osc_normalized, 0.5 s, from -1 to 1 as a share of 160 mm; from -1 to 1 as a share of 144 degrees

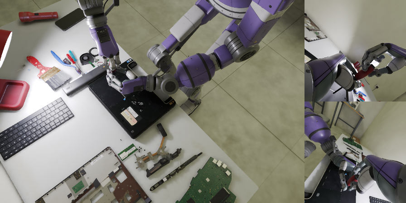R 418 -80 156, 3 3 -100, 26 97 3, 12, tips 15 33 123, 23 61 125, 5 59 124, -10 43 56. L 425 -82 107, 21 -98 -2, -98 -21 -5, 10, tips 16 -29 125, 21 -54 126, 4 -55 125, -10 -35 99. Base. Camera 655 340 788, -35 -30 -89, -76 65 8

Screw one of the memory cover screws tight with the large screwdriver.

[-0.006, 0.006, -0.014, 0.008, 0.010, -0.368, 1.00, 0.000, 0.000, 0.000, 0.000, 0.000, 0.000, 0.000, 0.000, 0.000, 0.000, 0.000, 0.000, 0.000, 0.000, 0.000, 0.000, 0.000, 0.000, 0.79, 0.000, 0.000, 0.000, 0.000, 0.000, 0.000, 0.000, 0.000, 0.000, 0.000, 0.000, 0.000, 0.000, 0.000, 0.000]
